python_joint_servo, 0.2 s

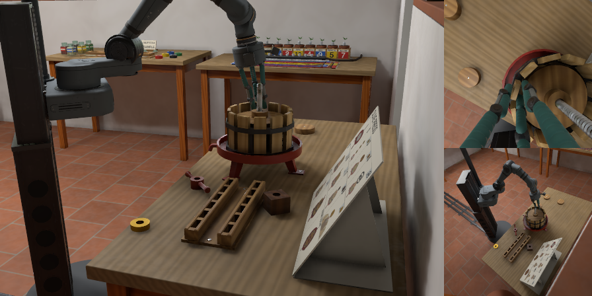R joints -9 36 32 96 -11 48 102, 612 -170 192, 18 -7 -98, 59 -79 16, 25. Torso joints 734. Base. Camera 12 -1556 556, 30 90 -32, 95 -33 -2
arm.servo_j([-0.153, 0.622, 0.552, 1.681, -0.187, 0.838, 1.779])
arm.gripper.move(0.025)
torso.move(0.734)
base.move(0.000, 0.000, 0.000)

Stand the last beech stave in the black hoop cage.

arm.gripper.move(0.034)
